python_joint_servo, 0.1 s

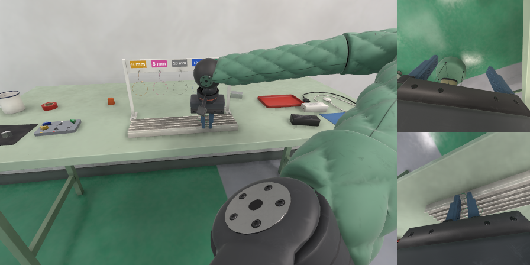R joints 55 123 -59 133 88 -76 81, 377 -685 45, 11 -24 -97, 89 45 -1, 15. L joints 104 23 -85 103 105 -97 82, 677 -73 162, 0 0 -100, 0 -100 0, 110. Torso joints 465. Camera 99 -85 407, 39 -76 -52, -89 -46 0
right.servo_j([0.968, 2.141, -1.030, 2.323, 1.538, -1.324, 1.411])
right.gripper.move(0.015)
left.servo_j([1.818, 0.394, -1.482, 1.800, 1.834, -1.692, 1.433])
left.gripper.move(0.110)
torso.move(0.465)

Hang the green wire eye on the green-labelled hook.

right.servo_j([0.979, 2.158, -0.995, 2.321, 1.537, -1.338, 1.215])
right.gripper.move(0.013)
